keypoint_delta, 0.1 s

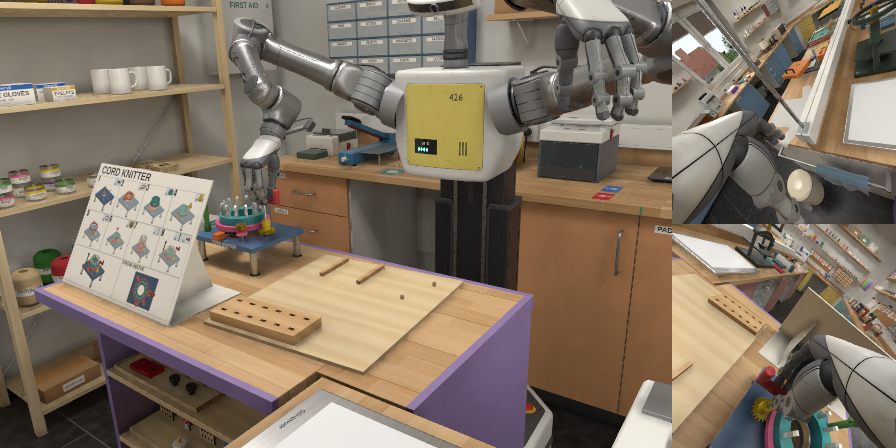R -187 341 1341, 0 100 0, -57 0 -82, 10, tips 16 35 134, 25 62 135, 6 62 135, -11 44 64. L 316 87 758, 0 100 0, -14 0 99, 104, tips 9 10 133, 25 -112 135, 6 -113 135, -11 -113 131. Base. Camera 1362, -1 30 96, 100 5 0

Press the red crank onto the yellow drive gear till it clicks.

R500500500494500492506500509t500514496i499493498m500491496r500501497 L500500500
